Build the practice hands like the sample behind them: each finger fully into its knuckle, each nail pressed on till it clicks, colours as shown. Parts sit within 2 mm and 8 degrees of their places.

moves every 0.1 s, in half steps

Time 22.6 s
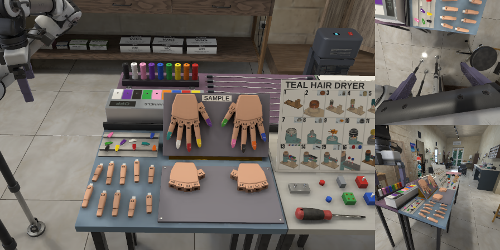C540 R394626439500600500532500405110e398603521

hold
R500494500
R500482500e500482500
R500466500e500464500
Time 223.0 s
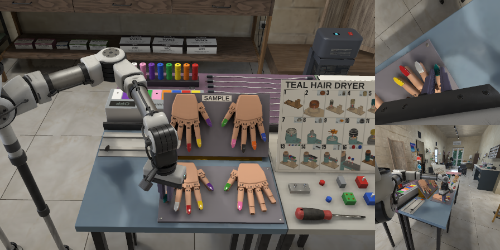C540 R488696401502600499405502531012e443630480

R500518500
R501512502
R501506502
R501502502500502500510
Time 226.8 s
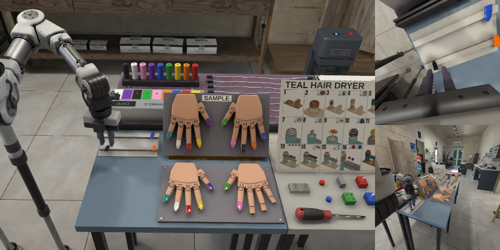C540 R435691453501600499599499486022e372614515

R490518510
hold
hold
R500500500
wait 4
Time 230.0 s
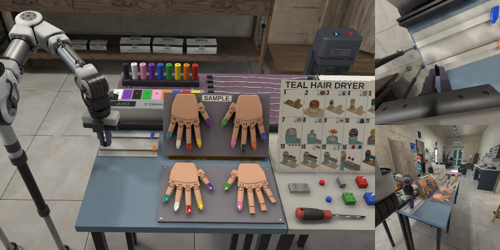C540 R434691454500600499599500487013e370615515

R500488500
hold
hold
B501500500
B509503500
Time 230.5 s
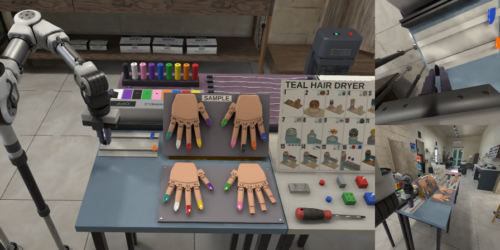C540 R434689454500600499599500487013e370614515

B523508500
B539513500
B548516500
B549516501
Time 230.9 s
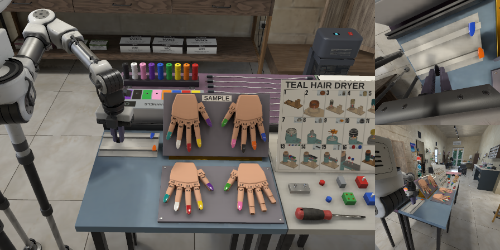C540 R448690457500600499599500487013e383614518

B540513501
B526508500
hold
hold
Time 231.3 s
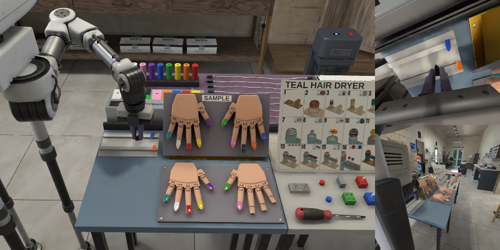C540 R461690460500600499599500487013e396614521

hold
hold
hold
hold
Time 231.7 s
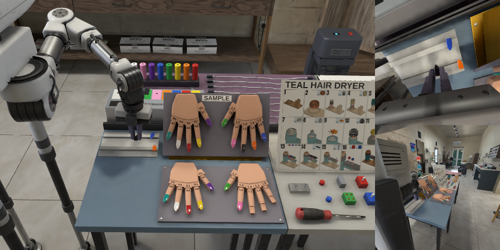C540 R460690460500600499599500487013e395614521

hold
R508500491
R520500477500504500500
R540498456500516500500
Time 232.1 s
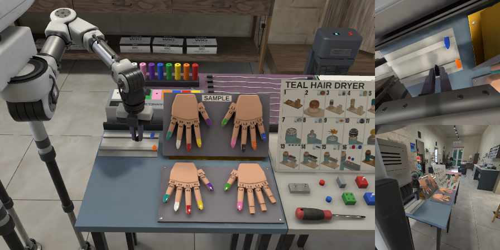C540 R461690458500600499599500486013e399615521

R556498439500532500500
R564498430500554500500
R567498430499572498500e616508473
R567498433499580498500e608508466
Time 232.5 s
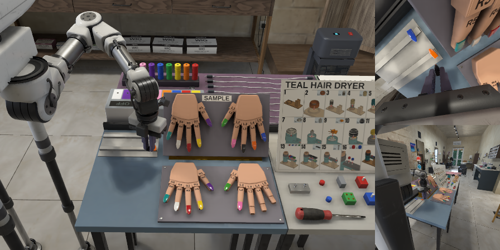C540 R474689444500600499588500453013e422616517

R566498436499580498500e600510462
R568500437500580500500e596512458
R570498440500582500500e588512457
R570498443499582498500e580514453
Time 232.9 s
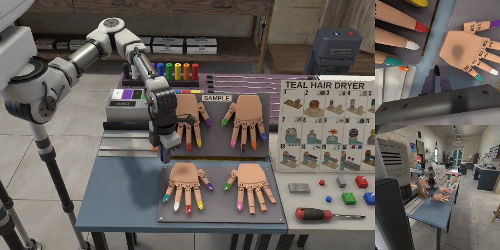C540 R487689431499600499548500412013e442618509

R571498445499582498500e575514449
R571498445499580498500e571516447
R574498445499580498500e567514446
R575498449500582497500e561514445
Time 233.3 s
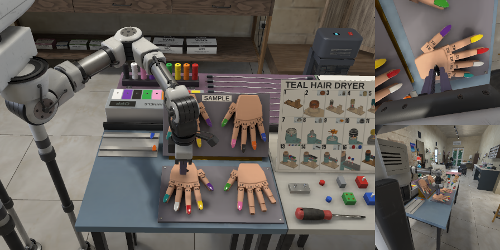C540 R502688420499600499493499400013e457621498

R576500451502582499500e559512442
R577498453500582500500e554512440
R580498453499582498500e550510438
R580498456499582498500e548512435
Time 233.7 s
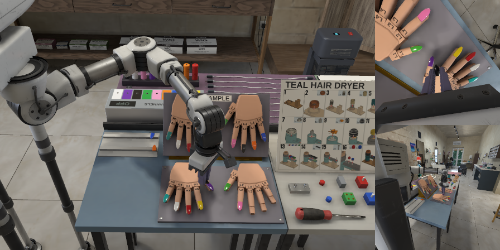C540 R518688410499600499440499420013e469624485

R580498456499582498500e546510432
R580498456499582498500e540510434
R580500456500580497500e541514425
R586502454500578497500e540514415
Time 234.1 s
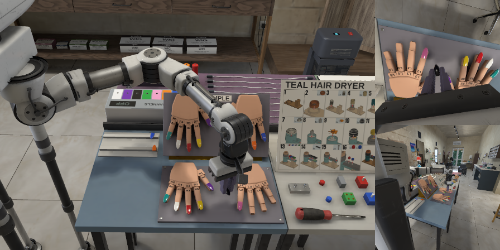C540 R534688401499600499406499466013e477626471

R589506451499570498500e537510408
R576514458499548498500
R555522470500526497500
R530524484500510497500
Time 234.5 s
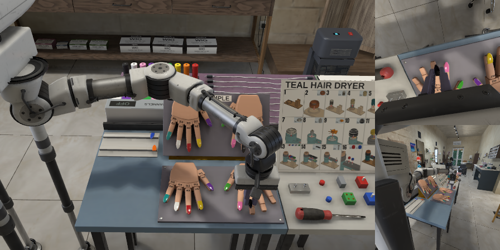C540 R549691393499600500400499502013e484629454

R513518495
hold
R501504502
hold
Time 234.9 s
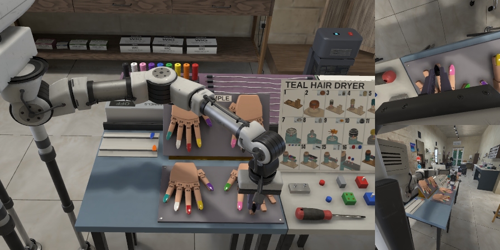C540 R551693392500600500400500503013e484631452

hold
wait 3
R499504498500502500500
R496508495
R498510497500502500500
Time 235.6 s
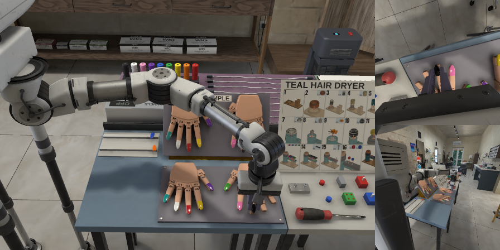C540 R551694392500600500400500504013e484631452

R500510497
R500512500
R500516500
R500518500
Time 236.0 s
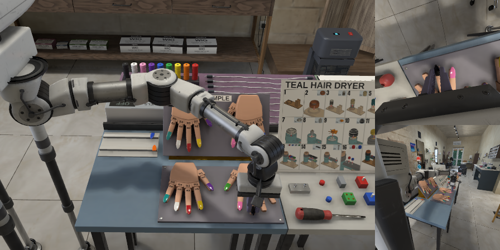C540 R551696391501600499400501504013e484632452

R500522500
R500524500
hold
R500524500
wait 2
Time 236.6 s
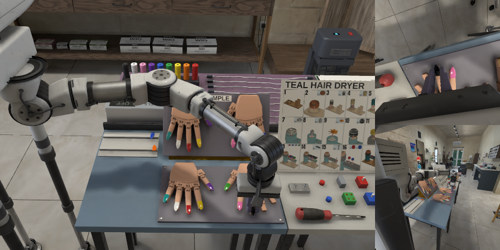C540 R551696391501600499400501504013e484633452

R500516500
R500510503
R500506503
R500502503500500500510
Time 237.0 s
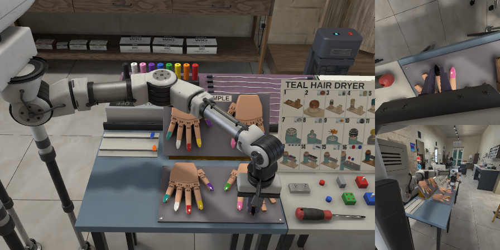C540 R551696391500600499400501504013e484633452

R500500503500500500507
hold
hold
hold
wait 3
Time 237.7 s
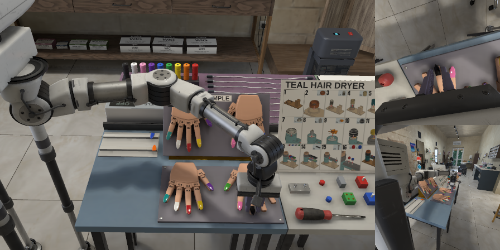C540 R551696392500600499400501504020e484633453

R500486500500500500510
R500470500
R498438501498494501500e500462500
R496414501498484501500e497450502
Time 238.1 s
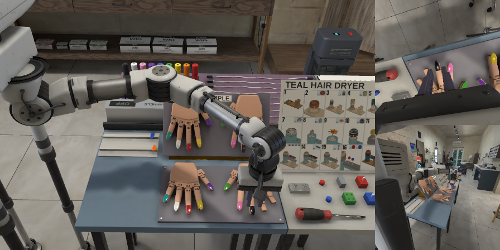C540 R551687392500600499400500501029e484629453

R491390502496464501500e491444512
R484382505492444499492e487442525
R474382512490430497500
R462396520492426496500
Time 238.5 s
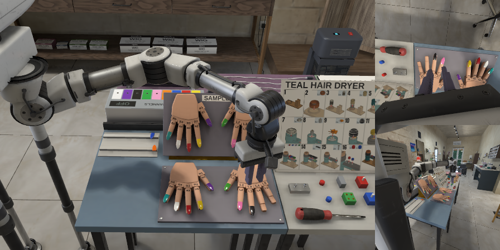C540 R546664394503600494408500462022e481617458

R446426525492428496500e466456567
R432456533492432496500e457464582
R418482544494430495500e447472592
R407494550492424493500e438474596
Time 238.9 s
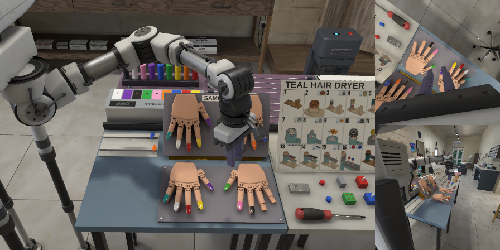C540 R532655401511599492437501422022e473609474

R399502553494420492500e430470593
R396500556495418491500e424462582
R395502557497418490500e430482573
R396502561497416490500e434494564
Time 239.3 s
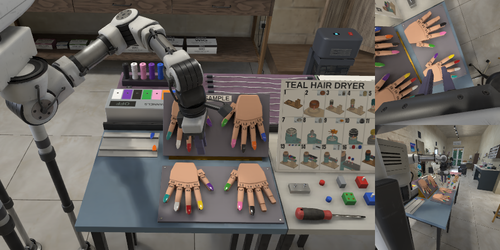C540 R511655412522598498490500401022e458603491

R398502564500416490500e433486554
R400500570503418490500e441496548
R404500575505418491500e442494543
R410500583505418491500
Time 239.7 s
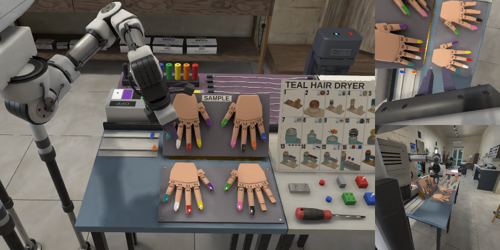C540 R491655427526596513547500411022e445602502

R421500594507418492500
R433502600507420492500
R451518597508424494500e430478524
R465540585509430495500e451482513
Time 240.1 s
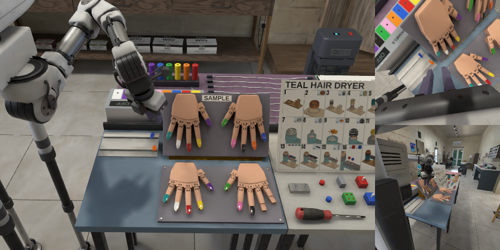C540 R478657446519593531586500449022e429597509

R476570567510428497500
R479594552510426497500
R484612535512432499500
R489616521509446498500
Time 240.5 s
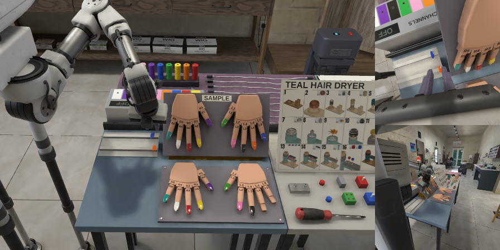C540 R474677456501591542600501495022e432598508

R493600511504466499500e548540490
R496576505502482499500
R498548501
R500528500
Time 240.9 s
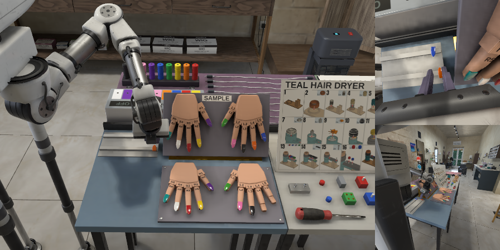C540 R474691457497590544600500507022e439606507

R502510499500500500500
hold
hold
R500500500
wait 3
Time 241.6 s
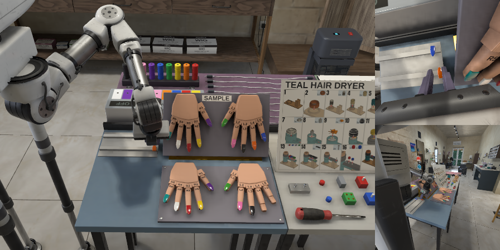C540 R474692457497590544600500507022e440607507

R503504500
R506510498497502500500
R506516498
R504516499
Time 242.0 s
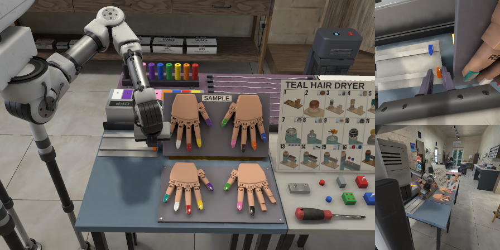C540 R475694456497590542600500506022e440608507

R503514500
R500510500
R500506500
R500504500
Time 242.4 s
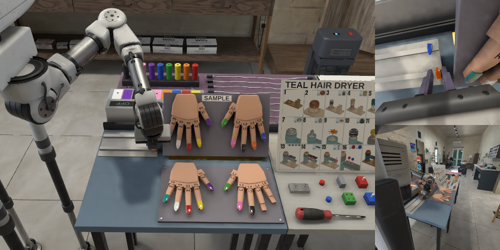C540 R475696456497590543600500507022e441609507

hold
hold
R500500500500500500478
hold
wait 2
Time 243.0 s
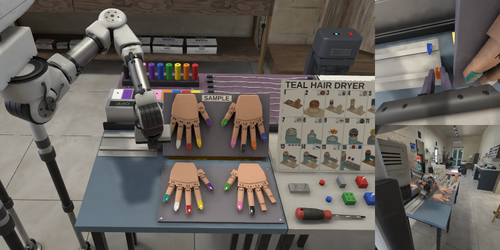C540 R475696456497590543600500507013e441610507

hold
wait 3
R500486500
R500470500500502500500
R505440496500514500500
